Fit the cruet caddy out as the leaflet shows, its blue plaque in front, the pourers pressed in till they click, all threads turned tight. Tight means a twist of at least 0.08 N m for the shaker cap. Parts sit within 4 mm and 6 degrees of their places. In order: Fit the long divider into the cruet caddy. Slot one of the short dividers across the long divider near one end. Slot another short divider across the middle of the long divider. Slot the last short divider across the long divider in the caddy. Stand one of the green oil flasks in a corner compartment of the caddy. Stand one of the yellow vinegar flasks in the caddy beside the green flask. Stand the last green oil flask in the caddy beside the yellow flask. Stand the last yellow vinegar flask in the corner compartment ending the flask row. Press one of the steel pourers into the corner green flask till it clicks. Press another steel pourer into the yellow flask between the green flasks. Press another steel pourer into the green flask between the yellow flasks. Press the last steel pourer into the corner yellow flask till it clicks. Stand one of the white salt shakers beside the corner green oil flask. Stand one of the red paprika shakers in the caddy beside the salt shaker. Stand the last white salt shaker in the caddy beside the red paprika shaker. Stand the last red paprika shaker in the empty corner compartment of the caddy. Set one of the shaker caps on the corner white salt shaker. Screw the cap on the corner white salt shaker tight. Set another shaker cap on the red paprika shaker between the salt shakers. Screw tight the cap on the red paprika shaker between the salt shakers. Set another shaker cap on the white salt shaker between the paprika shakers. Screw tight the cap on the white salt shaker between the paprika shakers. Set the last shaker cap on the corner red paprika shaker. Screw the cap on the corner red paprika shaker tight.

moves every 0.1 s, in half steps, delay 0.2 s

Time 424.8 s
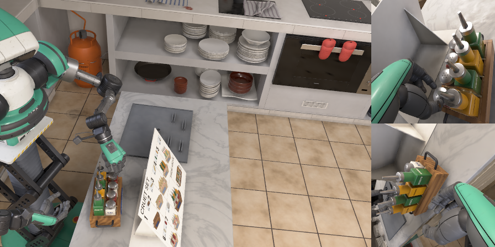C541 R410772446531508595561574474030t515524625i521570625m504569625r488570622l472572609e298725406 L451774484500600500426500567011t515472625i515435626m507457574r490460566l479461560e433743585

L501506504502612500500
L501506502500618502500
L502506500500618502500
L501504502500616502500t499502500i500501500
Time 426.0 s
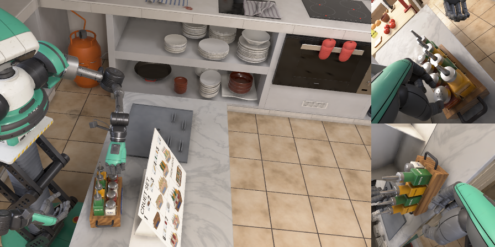C541 R410772446531508595561574474030t515524625i521570625m504569625r488570622l472572609e298725406 L451774484500600501497499600014t515474625i515433625m507457574r490460566l479461560e436736589

L501504496499402498500t500498500i500502500m499500500r500500499l499500500
L500516498499446498500t500495499i500505499l500500499
L500520500502508499500t500501500i500501500m500500501r500500501l500500501
L500514502502568500500
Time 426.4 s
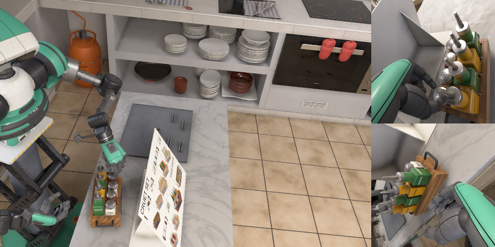C541 R410772446531508595561574474030t515524625i521570625m504569625r488570622l472572609e298725406 L451774484499600500428500570010t515470624i515434625m506457574r490460566l479461559e433743585

L501508504502606500500
L501506502500618500500t499502501i499499500
L501506502500618502500t499502501
L502506500500618502500
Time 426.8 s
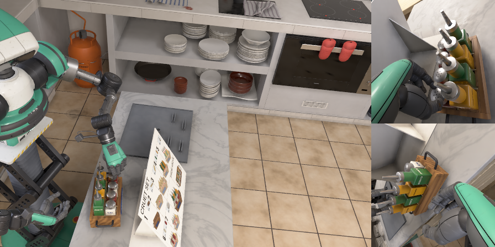C541 R410772446531508595562574474030t515524625i521570625m504569625r488570622l472572609e298725406 L450776484500600501453499588010t516471624i515435625m506457575r490460566l479461560e434741589

L500500500498602501500t499503500i500498500
L500488500498562501500
L500482502500506502500
L500486500500446500500
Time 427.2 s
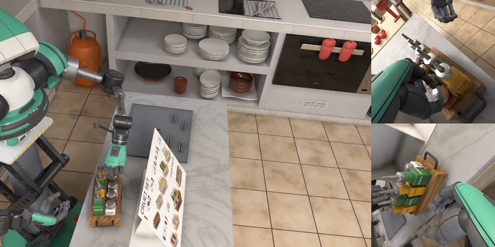C541 R410772446531508595561574474030t515524625i521570625m504569625r488570622l472572609e298725406 L451776484501600501528499596013t515473625i515434625m506457575r490460567l479461560e437736586

L498494501500406500500t500499500e483510537
L498498501500386500500i500501500e475530525
L500498498498378500500t500498500
L501498496499376498500t501494499i501505499m500500499r500500499l500500499
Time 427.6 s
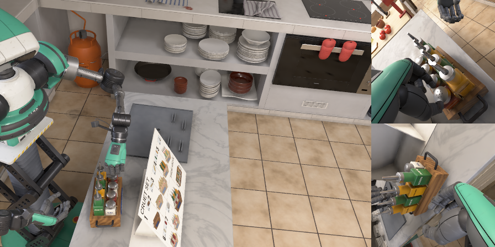C541 R410772446531508595561574474030t515524625i521570625m504569625r488570622l472572609e298725406 L451774484500600501504499600015t515475625i515432625m506457575r490460567l479461560e436736589

L501500496499390498500t500498500i500501500
L500510498500432498500t500495499i500504499
L500520500500488498500t500501500i500499500
L500518502502552499500
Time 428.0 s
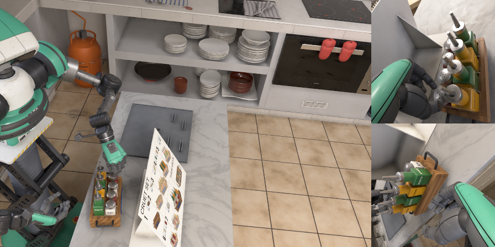C541 R410772446531508595561574474030t515524625i521570625m504569625r488570622l472572609e298725406 L451774484499600500431500573010t515471624i516435625m506457574r490460566l478461559e433744586

L500510502502596500500i500499501m500500501
L501506502502616500500t500499500
L501506502500618502500t499495499i500505499m500500499r500500499l501500499
L501506502500618502500t499494499i500506498m500500497r500500497l501500497
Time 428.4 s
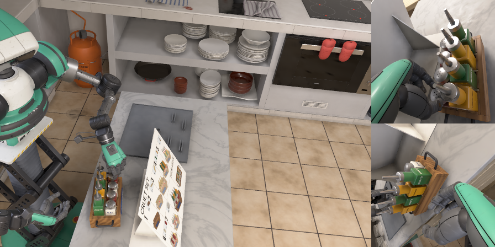C541 R410772446531508595562574474030t515524625i521570625m504569625r488570622l472572609e298725406 L450776484500600501448499586010t516471624i516434625m506457574r490460566l478461559e433742588

L502504500498610501500t499496499i500505499m500500498r500500498l500500498
L502492500498574501500t500499500i501501500m500500501r500500501l500500501
L502484500500526502500t500501500i500499501
L502484500500462502500t500502500i500497500m500500502l500500502
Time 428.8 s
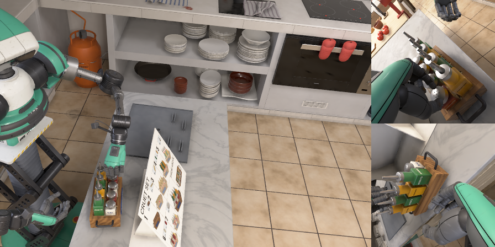C541 R410772446531508595561574474030t515524625i521570625m504569625r488570622l472572609e298725406 L451776484501600501524499597009t516470624i515435625m507457572r490460563l479461557e436737586

L500492500500414500500t500503500
L498498501500390500500t500503500
L498498500500386498500t499500500i500501500r500500501
L499498498500382498500t500497500i500503500
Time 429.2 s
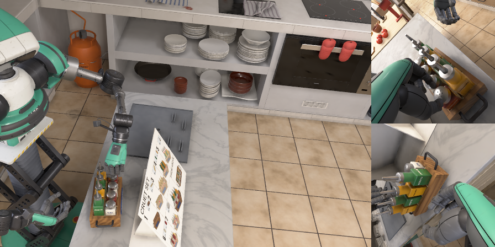C541 R410772446531508595561574474030t515524625i521570625m504569625r488570622l472572609e298725406 L451774484500600501510499600012t516472624i515433625m507457574r490460565l478461559e436737588

L501498496499382498500t499500500i499500500
L500506498499414498500t500498500i500503500
L500518500499462498500t500501500i500501500
L498520501502528499500i500501500
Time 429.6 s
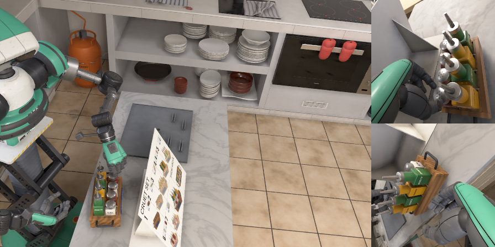C541 R410772446531508595561574474030t515524625i521570625m504569625r488570622l472572609e298725406 L451774484499600501436499577010t515471624i515434625m507457574r490460566l478461559e434741587

L500512502502582500500
L501506502502610500500
L501506502500614502500t499501501e517456525
L501506502500614502500t499498500i501504499m500500499r500500499
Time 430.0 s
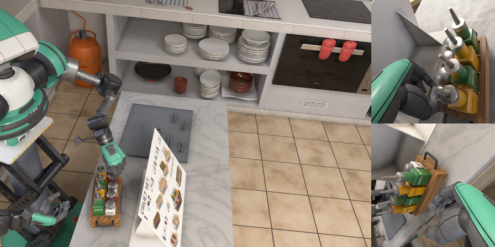C541 R410772446531508595562574474030t515524625i521570625m504569625r488570622l472572609e298725406 L450776484500600501442499581011t516471624i515434625m507457574r490460566l478461559e434741588

L501506502500612502500t499494499i501508498m500500497r500500497l501500498
L500500500498594501500t500497499i501504499m500500498r500500498l500500499
L500488502498554501500t500500499i499500500m500500501r500500501l500500501
L501482502500498502500t500501500i500498500l500500501
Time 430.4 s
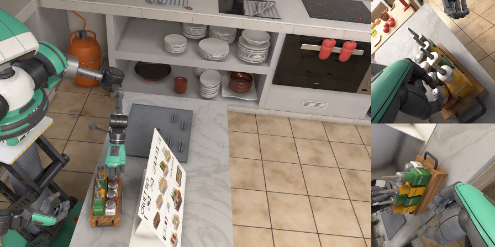C541 R410772446531508595561574474030t515524625i521570625m504569625r488570622l472572609e298725406 L451776484501600501515499599010t516471624i515435625m507457573r490460565l479461559e437734588

L502486500500440500500l500500501
L498494500500402500500t500502501e476528531
L496498499500384500500t500502500e469550517
L498498500498380500500t499500500
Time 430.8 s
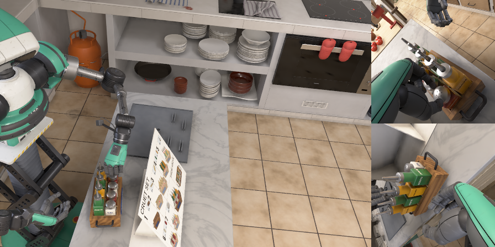C541 R410772446531508595561574474030t515524625i521570625m504569625r488570622l472572609e298725406 L451774484501600501520499598011t516472624i515434625m507457574r490460566l478461559e438733587

L503498497499378498500t500495499i501504499m499500499r500500499
L503502497499394498500t499500500i500499500m499500500r499500500
L500512498500436498500t500495499i500504499m500500499r500500499
L498520500502494499500t501491498i501509498m500500497r500500497l501500497
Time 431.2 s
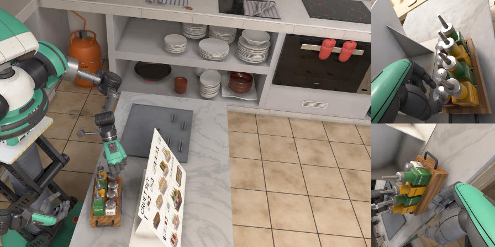C541 R410772446531508595561574474030t515524625i521570625m504569625r488570622l472572609e298725406 L451774484499600500444499583011t515472624i515434625m507457574r490460566l478461559e433742588

L498516501502558499500t501487496i501513496
L500510502502600500500t501491498i501508498m500500497r500500497
L501510502501616502500t501497500i500502500m500500497r500500497l501499498
L501510502500618502500t501498500m500500497l501499498
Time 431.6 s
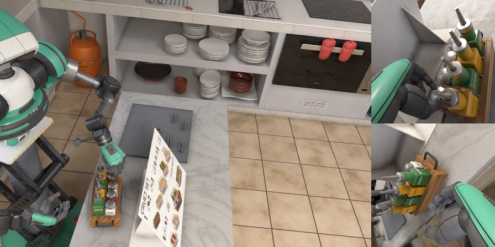C541 R410772446531508595562574474030t515524625i521570625m504569625r488570622l472572609e298725406 L450776484500600501435500576005t515468623i516438624m506456571r490460563l479461557e432744586

L501510502500618502500t501499500i501501500m500500497r500500497l500500498
L501510502500608502500t500501500i500499500m500500497r500499498l500500498
L500510502500568502500t500502500m500500499l500499499
L500508502500528502500i499498501m500500501r500499501l500500501
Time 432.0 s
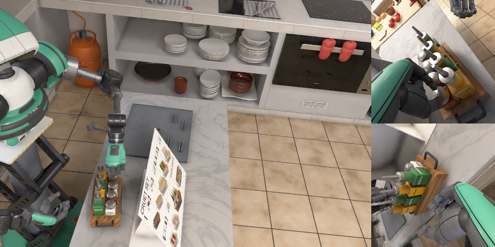C541 R410772446531508595561574474030t515524625i521570625m504569625r488570622l472572609e298725406 L451776484501600501508499600005t516467623i516438624m506456568r490460560l479460555e435738588

L500508502500506502500m500500502
Lt499499500i500502500
Lm500499500
L500500500i500501500m500500499
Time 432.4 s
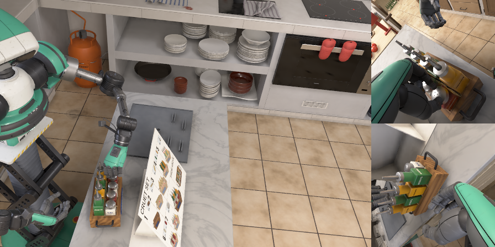C541 R410772446531508595561574474030t515524625i521570625m504569625r488570622l472572609e298725406 L451776484501600500537500593007t516468623i515436625m506456568r490459560l479460555e437737584

L502488500t501500500i500499500
L502484500500472500500t500501500
L502488500500430498500t500502500i500498500m500500501
L498496501500398498500t500504500m500500502r500500502l500500502
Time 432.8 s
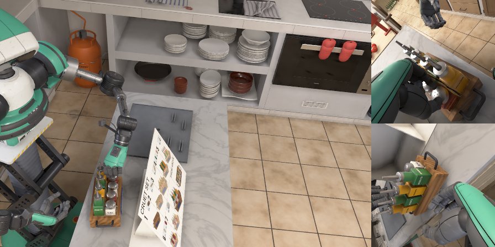C541 R410772446531508595561574474030t515524625i521570625m504569625r488570622l472572609e298725406 L451775484500600500537500593007t515468623i515436625m507456567r490459561l478460555e437737584

L498498500500386500500t500504501i500498500r500501503l501501502
L499500498498382500500t500501501i500501500m500500506r500501505l500501504
L500498498500380498500t500495500i501506499m500500504r500500502l500500502
L500502498499400498500t499500500i499500500m500500504r500500502l500500502
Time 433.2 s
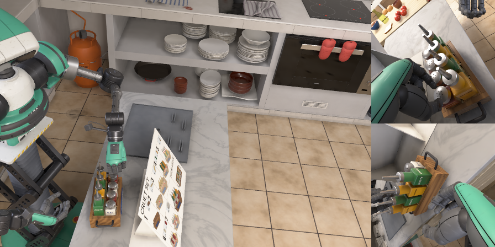C541 R410772446531508595561574474030t515524625i521570625m504569625r488570622l472572609e298725406 L451774484500600501479499598011t516471623i515434625m507456569r490459562l479461557e435737590

L500514498499442498500t500495499i500505499m500500501l501500500
L498522500500502498500t499503501i499498501m500500501l501500501
L498516501504562499500t500502501
L499510504504602501500
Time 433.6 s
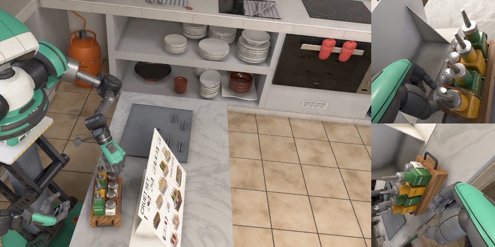C541 R410772445531508595561574474030t515524625i521570625m504569625r488570622l472572609e298725406 L451775484500600499424500565008t515470624i515436625m507457573r490460565l479461559e433743585

L503508503501614502500t500503501e515456532
L503508503500614502500e518458511
L501506502500612502500t499502500e520472484
L500504502498606501500t499503500i500498500
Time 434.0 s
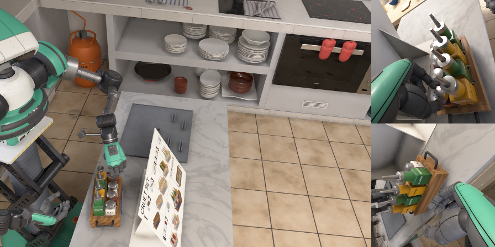C541 R410772446531508595561574474030t515524625i521570625m504569625r488570622l472572609e298725406 L450776484500600501470499595011t516471625i515435626m507457574r490460566l479461560e435738590

L500494500497570503500i500498500
L500484500500524502500
L500484502502464500500t500500499i500498500
L500490502500416500500i500499500e481514535
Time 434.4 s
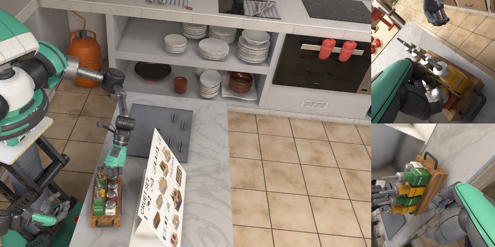C541 R410772445531508595561574474030t515524625i521570625m504569625r488570622l472572609e298725406 L451776484501600500534500594014t515475625i515433625m507457574r490460566l479461560e438734586

L498498501500388500500t500499500i500501500e469546527
L498498500499380498500t500498500i500503500
L500500498500378498500t500497499i500504499
L503498497499382498500t500498500i500502500
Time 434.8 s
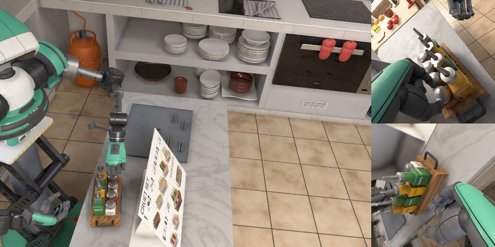C541 R410772446531508595561574474030t515524625i521570625m504569625r488570622l472572609e298725406 L451774484500600501490499600015t515475624i515432626m507457574r490460566l479461560e435737590

L501508496499418498500t500497499i500504499
L499518498500468498500t500492499i501508498m500500498r500500498l500500498
L500518500502534499500t500500501i500499500m499500501r499500500l499500500
L500510502502586500500t500502501l500500501
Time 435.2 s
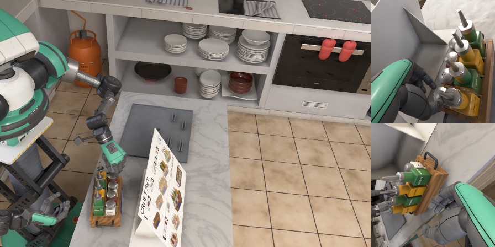C541 R410772446531508595561574474030t515524625i521570625m504569625r488570622l472572609e298725406 L451775484500600500425500567010t515472624i515436625m507457574r490460566l479461560e433745585

L501510504502614500500t500503501i499495501r500500501l500500501
L501508502500618502500
L501506502500618502500t499502500
L502506500500616502500t500503500i500497501
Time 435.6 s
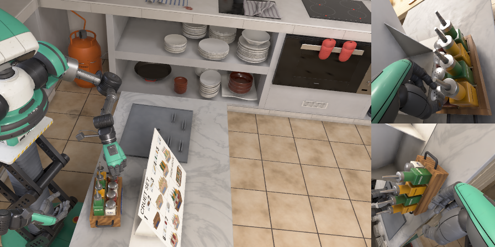C541 R410772446531508595562574474030t515524625i521570625m504569625r488570622l472572609e298725406 L450776484501600501461499592010t516471624i515435625m506456575r490460566l479461560e433741589

L500496500500586502500t500503500i500496501
L500486500500542502500
L500484502500482502500
L500488502500428500500t500499500i500501500
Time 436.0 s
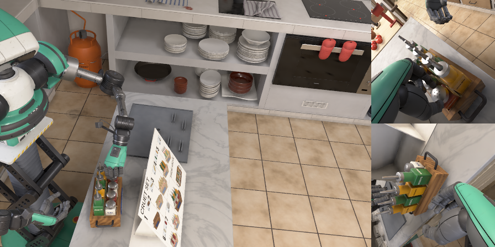C541 R410772446531508595561574474030t515524625i521569625m504569625r488570622l472572609e298725406 L451776484501600501532499595014t515474625i515433626m506456575r490460566l479461560e437737585

L498496501500394500500
L498498500498386500500
L499498498499384498500t500497499i500504499m500500499
L501498496500380498500t500493499i500509498m500500497r500500499l500500498
